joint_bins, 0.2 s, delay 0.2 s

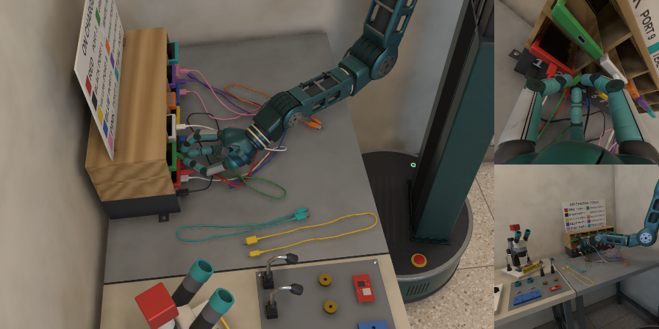R joints -44 9 87 -1 -30 90, 546 319 102, 95 2 -30, 11 -96 27, 17, tips 0 -17 152, 14 8 153, -15 9 153. Torso joints 654. Base. Camera 245 1081 1058, 13 -61 -78, -99 -14 -6

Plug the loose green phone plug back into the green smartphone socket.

134 127 126 156 131 101 29 128 128 128 128 128 128 128 128 128 128 128 128 128
